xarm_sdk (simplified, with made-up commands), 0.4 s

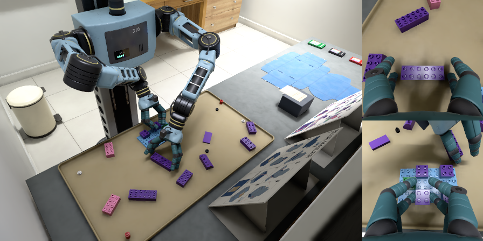R 373 -42 55, 63 2 -78, 3 -100 0, 21, tips 19 -18 131, 19 19 131, -19 21 132, -19 -21 132. L 524 -132 41, 17 -60 -78, -96 -28 0, 109, tips 19 62 131, 19 -63 131, -19 -62 131, -19 62 131. Base. Camera 987 -468 805, -53 48 -70, 64 77 4
right.set_servo_cartesian([372.8, -42.0, 55.2, -179.9, -38.9, 1.6])
right.set_gripper_position(160)
right.move_thumb(18.6, -18.5, 131.1)
right.move_index(18.6, 18.7, 130.8)
right.move_middle(-18.6, 20.8, 131.7)
right.move_ring(-18.6, -20.7, 131.6)
left.set_servo_cartesian([523.7, -131.6, 41.2, -180.0, -38.9, -74.0])
left.set_gripper_position(831)
left.move_thumb(18.6, 62.5, 130.9)
left.move_index(18.6, -62.9, 131.2)
left.move_middle(-18.6, -62.4, 131.4)
left.move_ring(-18.6, 62.5, 131.4)
base.move(0.0, 0.0, 0.0)

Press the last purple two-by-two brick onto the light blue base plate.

right.set_servo_cartesian([373.0, -41.0, 46.7, -179.8, -38.9, 1.6])
right.set_gripper_position(164)
right.move_thumb(18.6, -18.9, 130.8)
right.move_index(18.6, 18.7, 131.0)
right.move_middle(-18.6, -9.2, 117.6)
right.move_ring(-18.6, 9.3, 117.6)
left.set_servo_cartesian([524.0, -132.1, 39.1, -179.9, -38.9, -74.1])
left.set_gripper_position(834)
left.move_thumb(18.6, 62.6, 130.9)
left.move_index(18.6, -63.4, 130.8)
left.move_middle(-18.6, -62.7, 131.3)
left.move_ring(-18.6, 62.8, 131.3)
base.move(-0.3, -0.1, 0.0)
